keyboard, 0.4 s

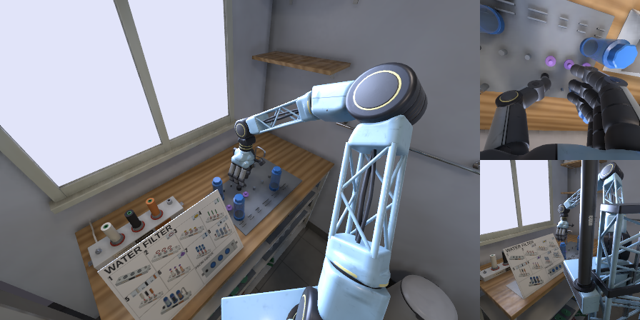R 14 658 643, -7 99 -8, -59 -11 -80, 33, tips 0 -29 176, 30 27 178, 0 27 178, -30 27 178. Base. Camera 1637, 0 64 77, 100 0 0

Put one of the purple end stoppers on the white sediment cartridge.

> d16 f56 w5
